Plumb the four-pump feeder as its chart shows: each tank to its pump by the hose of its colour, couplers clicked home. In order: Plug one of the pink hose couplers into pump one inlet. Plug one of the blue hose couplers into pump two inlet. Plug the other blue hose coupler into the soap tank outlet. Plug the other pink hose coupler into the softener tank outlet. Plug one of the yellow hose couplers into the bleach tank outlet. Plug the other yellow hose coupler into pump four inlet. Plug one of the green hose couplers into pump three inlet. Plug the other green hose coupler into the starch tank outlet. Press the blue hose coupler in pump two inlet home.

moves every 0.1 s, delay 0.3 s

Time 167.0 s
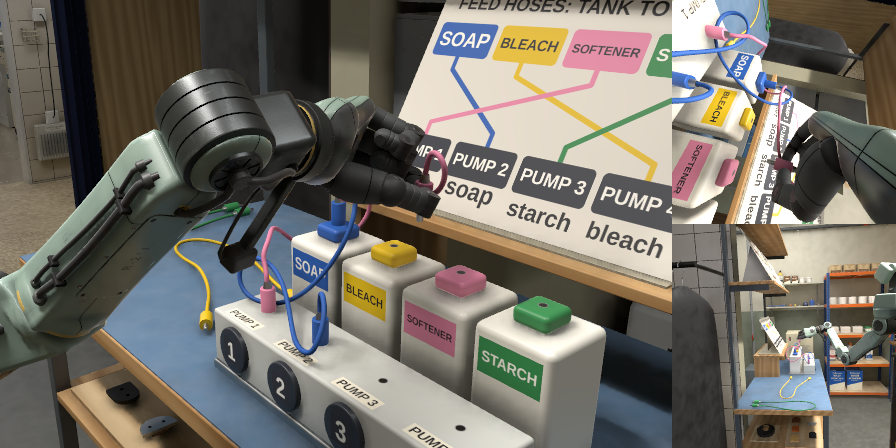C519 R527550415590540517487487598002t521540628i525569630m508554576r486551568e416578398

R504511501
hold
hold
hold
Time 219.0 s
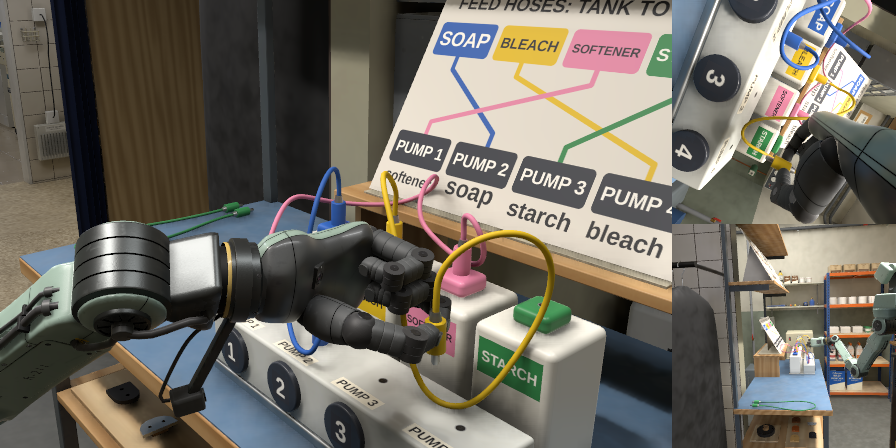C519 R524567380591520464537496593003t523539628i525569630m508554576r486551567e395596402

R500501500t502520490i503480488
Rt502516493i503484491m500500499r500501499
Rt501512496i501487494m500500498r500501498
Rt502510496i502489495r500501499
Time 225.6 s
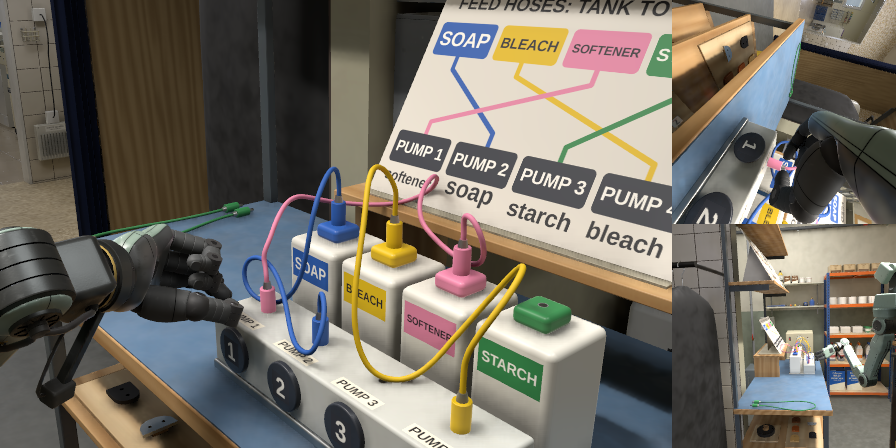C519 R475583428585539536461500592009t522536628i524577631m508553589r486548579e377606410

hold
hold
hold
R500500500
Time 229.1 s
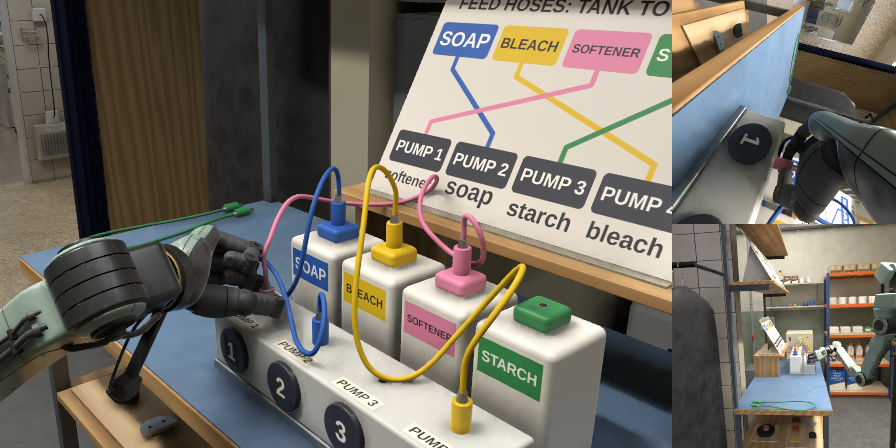C519 R484586438584538539460494591002t520541627i525570630m508554576r486551568e381605412

hold
R501507500
R501505500500500500500
R500503500
R500501500500500499500t505520490i504480489
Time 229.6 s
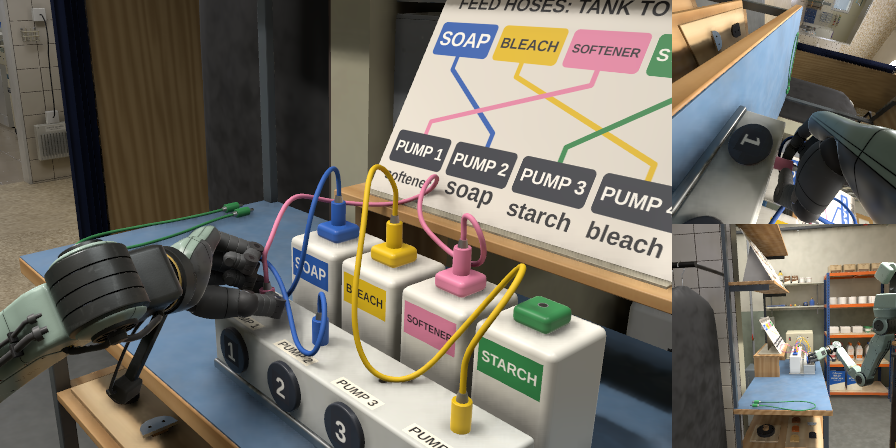C519 R484587438583539540460493591002t519541627i525570630m508554576r486551568e381605412

Rt504514494i502486493m500499503r500499502
Rt502502499i500499498m500500507r500497507
Rt502493502i499508500m499499512r500499509
Rt502492503i499509501m499498509r500500508
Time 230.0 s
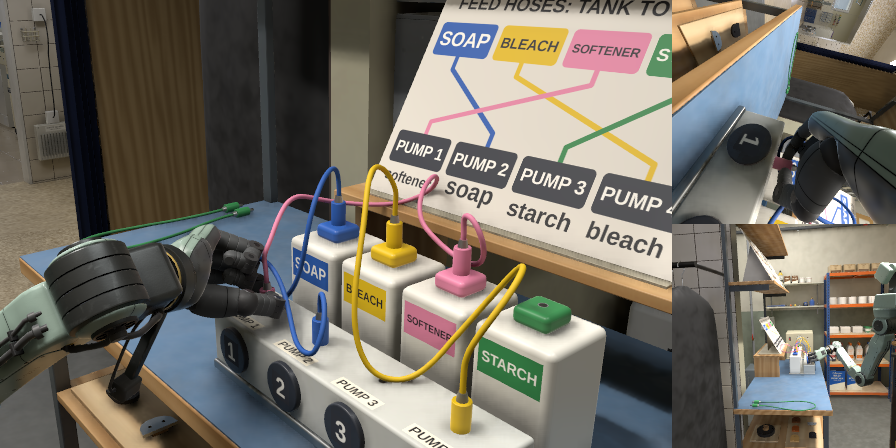C519 R484586438583539539460493591002t520541627i525570630m508554576r486551568e381605412

Rt502492502i499509501m500498505r500499506
Rt500497500i499503501m500500502
Rt500500499i500501500m500501502
R499500500
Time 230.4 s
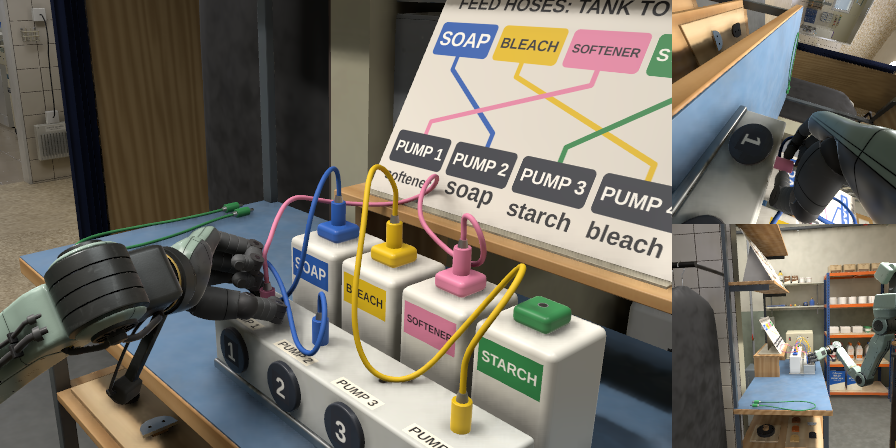C519 R484587437584538539460493591012t522534630i523578630m508552588r486550577e381605412

R495500498i500499500
R489499495
R480496491
R473493489
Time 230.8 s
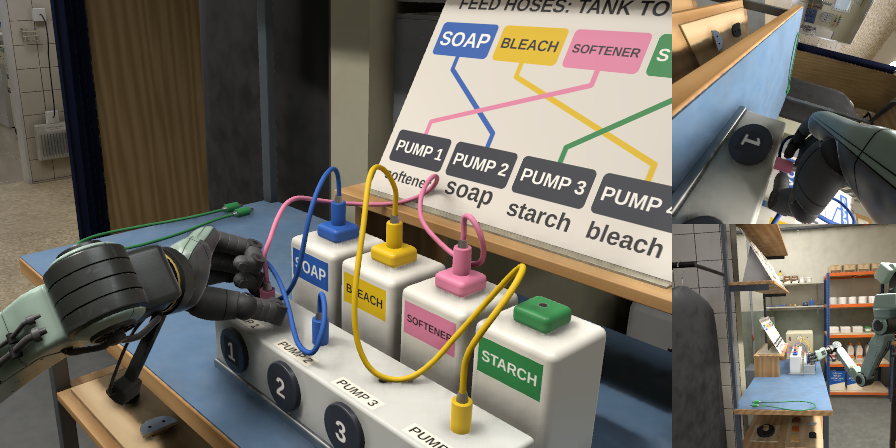C519 R484587437584538540460493591014t522533629i523580631m508552590r486548580e380605412

R476491497
R481492510
R482492527500499501500
R481492541499499502500
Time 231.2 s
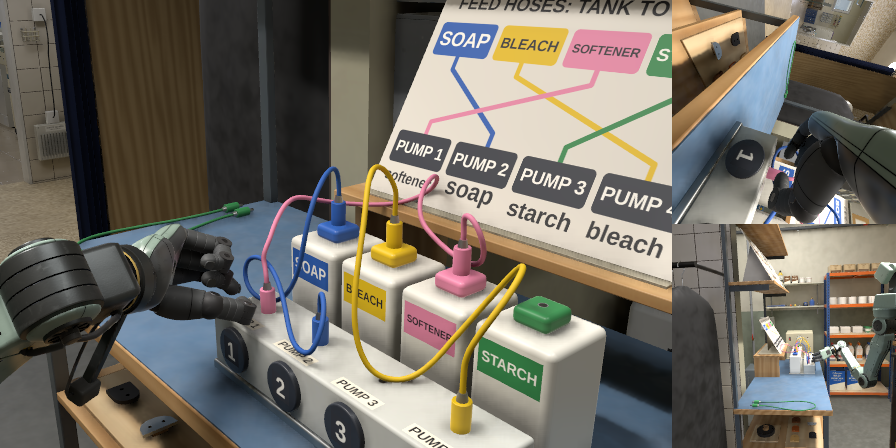C519 R474584434584538539460493591014t522533629i523579631m508553590r486548580e376607412

R483493552499498503500
R486496558499498503500
R490498560499498503500
R492499560499498503500
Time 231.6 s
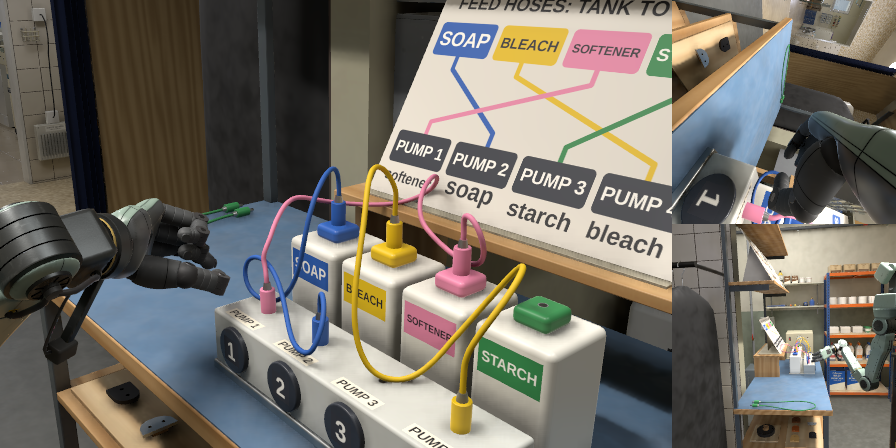C519 R466581448583540539460494591014t522533629i523579631m508553590r486548580e370609416

R494500560499498503500
R495501561499497503500
R497502561499497503500
R498503561499497503500
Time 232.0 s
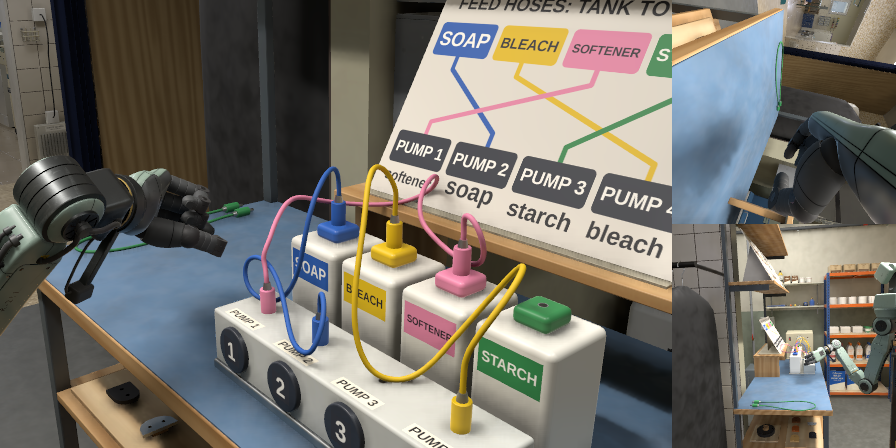C519 R462580474580546540458494591014t522533629i523579631m508553590r486548580e368610424

R498503561499497503500
R499503560499497503500
R499504561498497502500
R500505561498497502500
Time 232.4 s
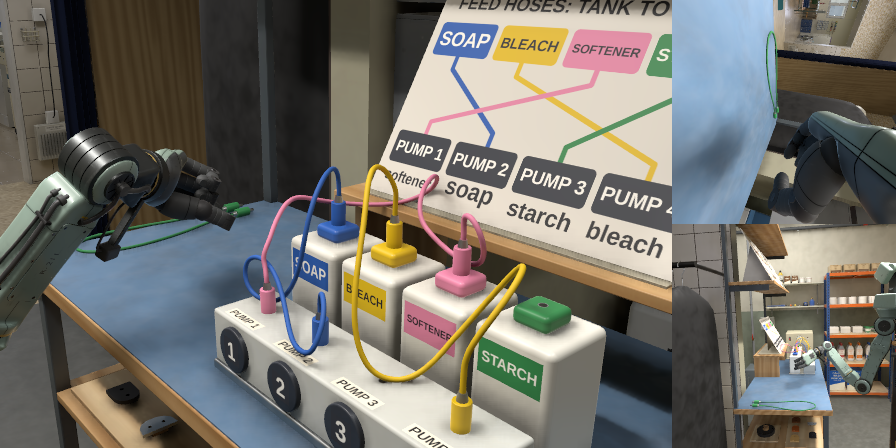C519 R461582501576550541455494589014t522533629i523579631m508553590r486548580e372608432

R500505561499496502500
R501506560499496502500
R501507560499496502500
R501507561499495502500
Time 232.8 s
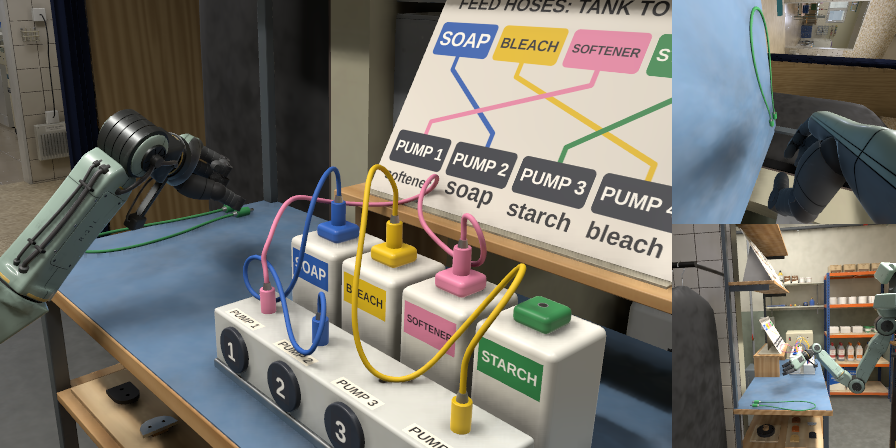C519 R461583525573554542453495588014t522533629i523579631m508553590r486548580e379605443

R502508561499495501500
R502509560500495501500
R502511558500494501500
R503512554500494500500
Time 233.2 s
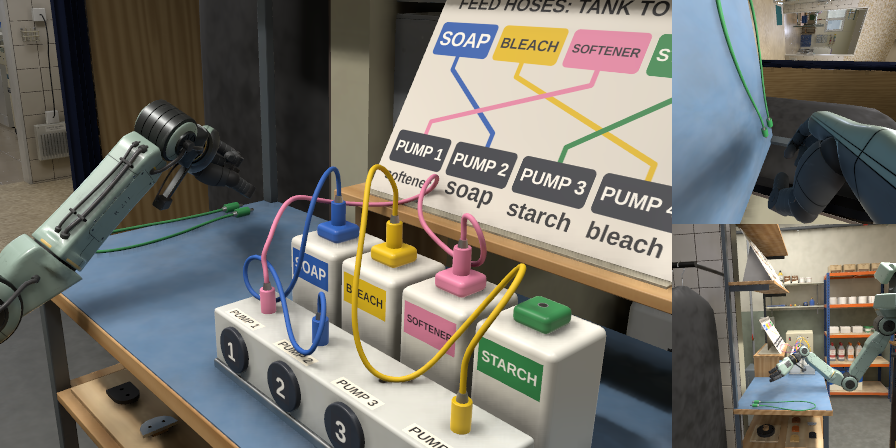C519 R461586552568558545448495585014t522533629i523579631m508553590r486548580e385598457

R503513546501494500500
R502514536501495500500
R501514523
R501512512501498499500
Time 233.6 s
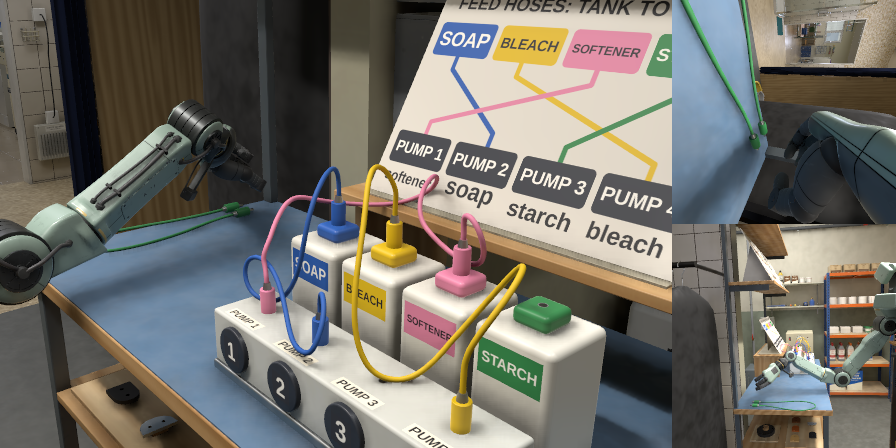C519 R462592580563559550441496580014t522533629i523579631m508553590r486548580e390589471

R500507504
hold
hold
hold
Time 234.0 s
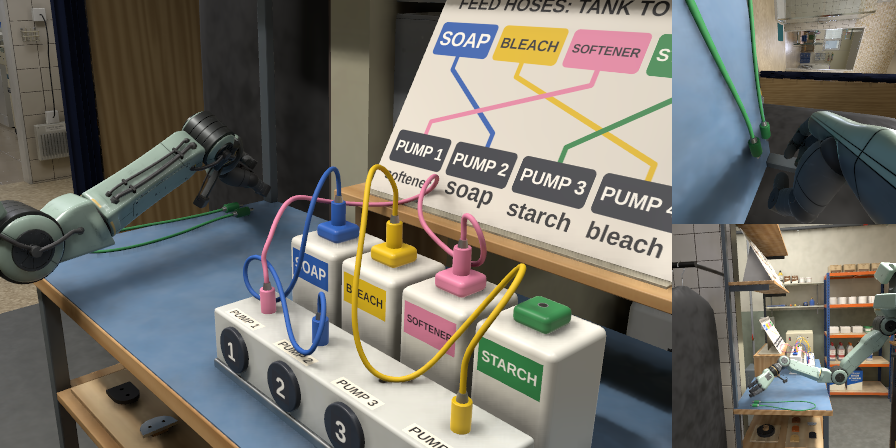C519 R463597589561559553438495578014t522533629i523579631m508553590r486548580e393584476

R497502497500499501500
R494503494500498501500
R492505493500498500500
R492508493500498500500
R492511493
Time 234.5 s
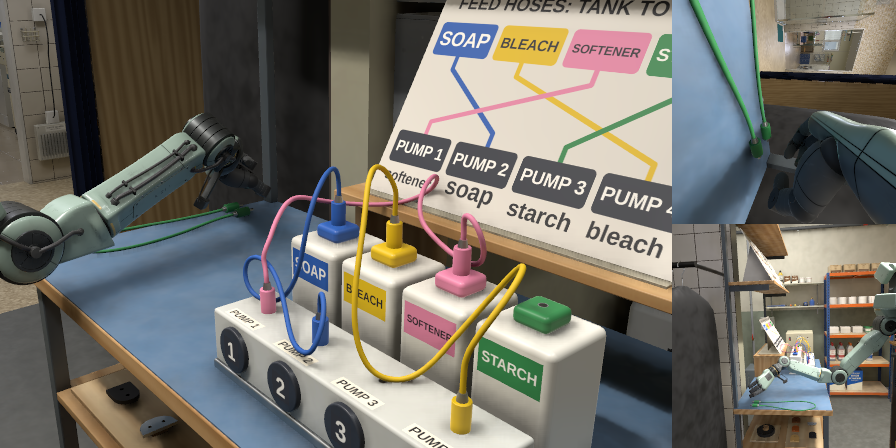C519 R462598589561558553437495578014t522533629i523579631m508553590r486548580e392585476

R493514494500499500500
R496514497500499500500
R499513498
R502509497
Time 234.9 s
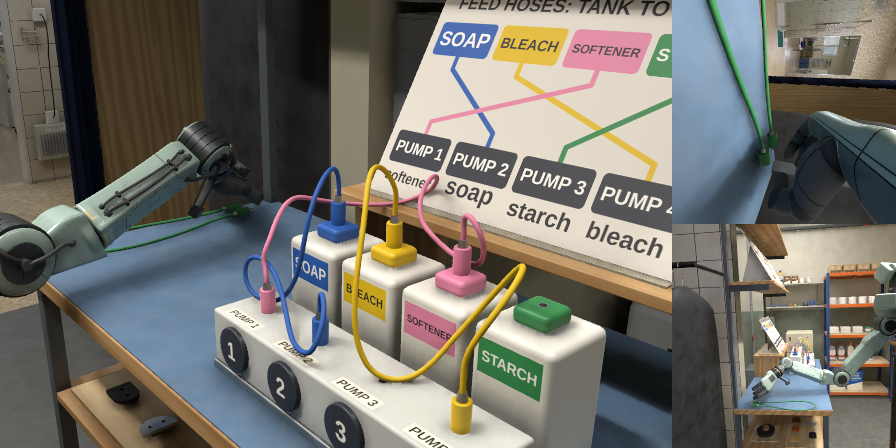C519 R459600586559559555435495576014t522533629i523579631m508553590r486548580e390588473

R504505495
R505503495
R505505495
R504508495
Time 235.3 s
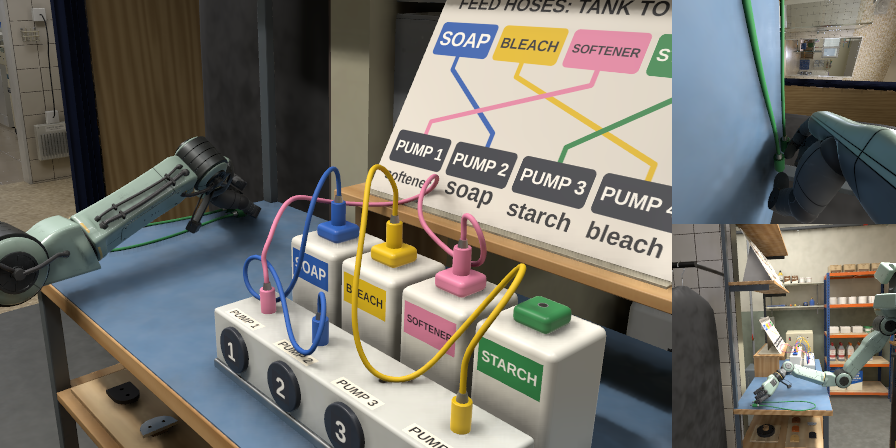C519 R458607584559559556434495575014t522533629i523579631m508553590r486548580e389590471

R503509496
R502505499
hold
hold
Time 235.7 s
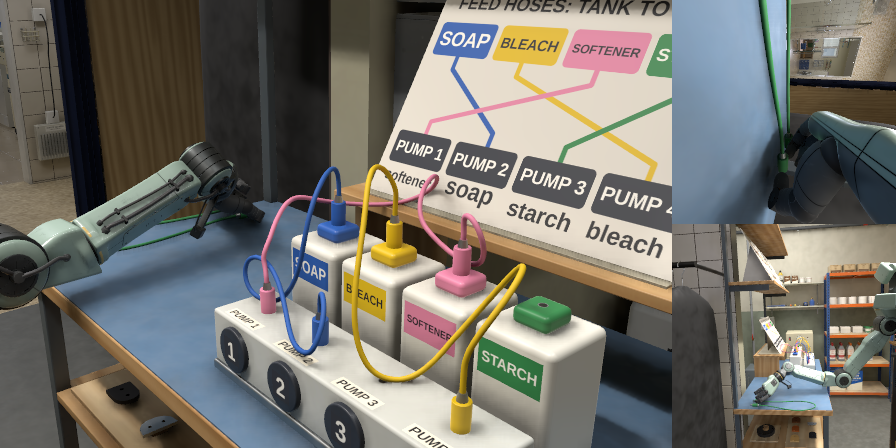C519 R459609582559559556434494575014t522533629i523579631m508553590r486548580e389590470

Rt501500501i500498500
Rt501503501i501495500
Ri501495500
Rt501503501i501494500
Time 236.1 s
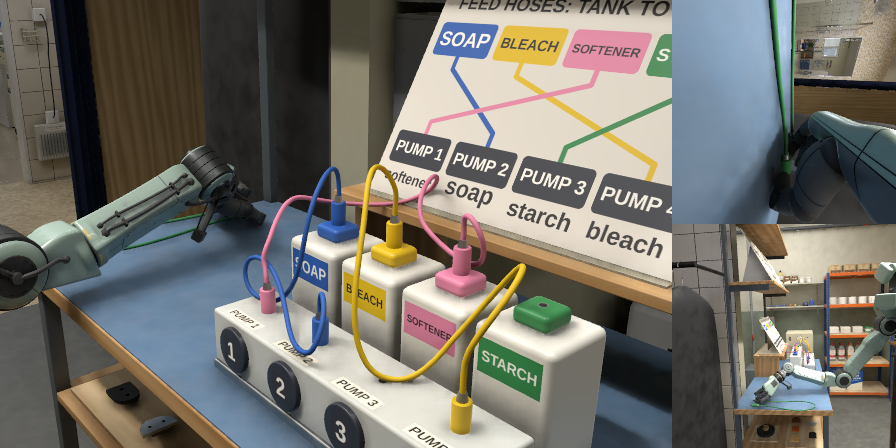C519 R460609582559559556434495575012t521534628i523579631m508553590r486548580e389590469

Ri500494500
R500503500t501502500i500494500
Rt501502500i500497500
Rt502506497i502492496m500500498r500501498
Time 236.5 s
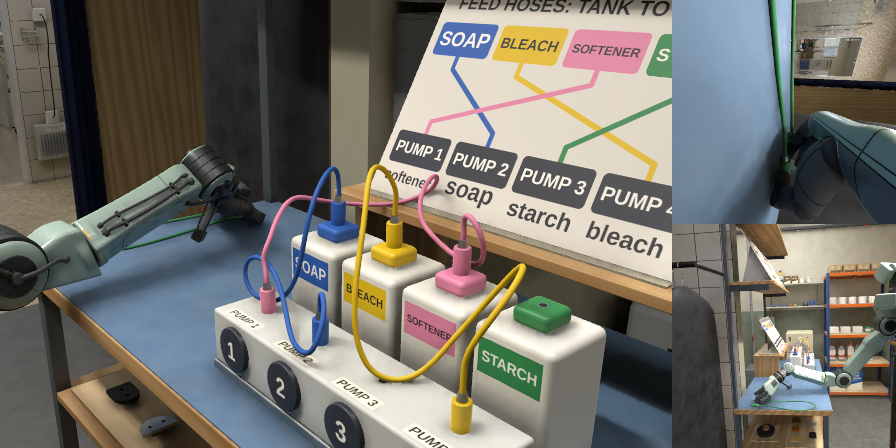C519 R460609582559558556434495575008t521537629i524575631m508553590r486548580e389590469

Rt502514493i503485491m500499496r500500496
Rt503520488i504479486
R500502500t503520489i504481488m500500496r500500496
R500499500t504521489i504479488m500500496r500500497
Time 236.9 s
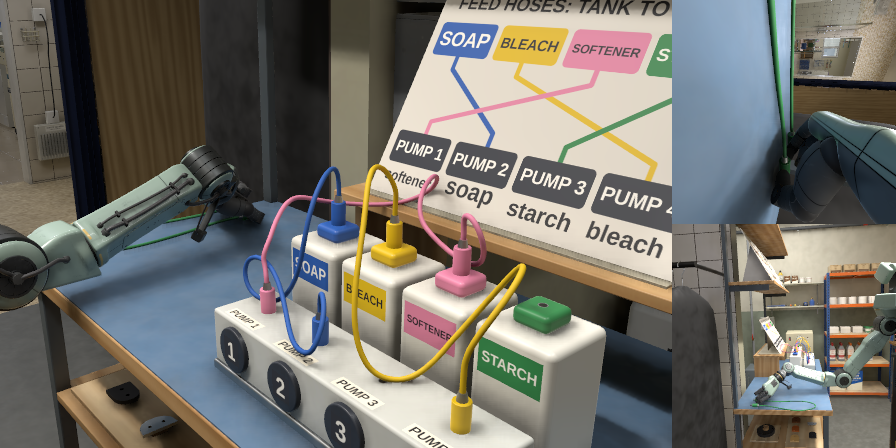C519 R460609582559558556434495575005t521538629i524572632m508553590r486548580e389590469

R500496500m500500496r500500497
R500490500t504520490i504480489m500500496r500501497
R500485500t503516492i503484491m500500496r500501497
R500484500t502512494i502488494m500500496r500501497
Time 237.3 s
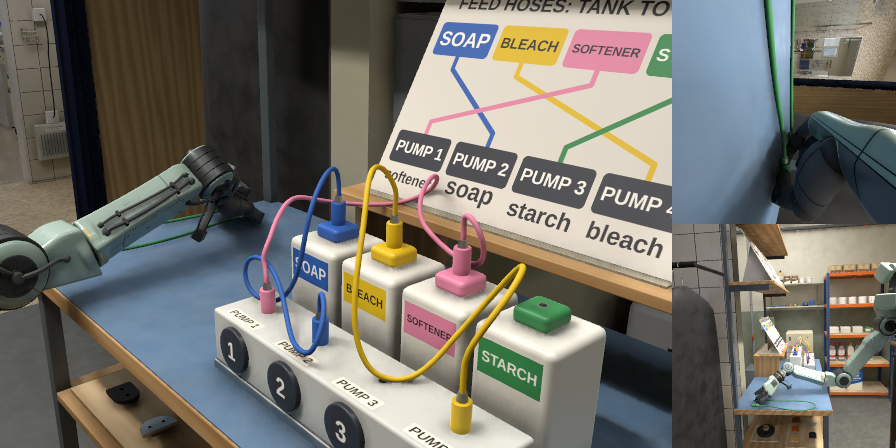C519 R460609582559559556434495575003t521539628i525571630m508552585r486548575e389590469

R500486500t502510495i501490495m500500496r500501497
R500492500m500501497r500501497
Rr500501498
hold
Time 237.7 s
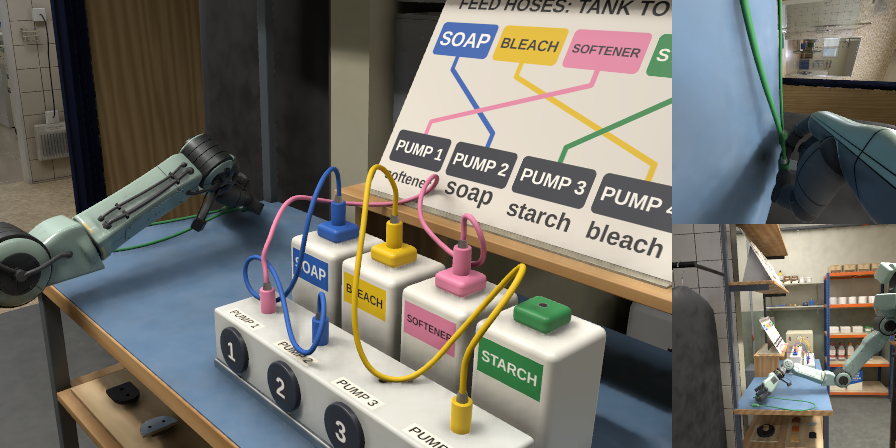C519 R460605582559559556434495575002t521539629i528569631m508552580r486549571e390590470

Rm500501499r500501499
R500499500
R500491498
R500482494500500501500
R500473483501503503500
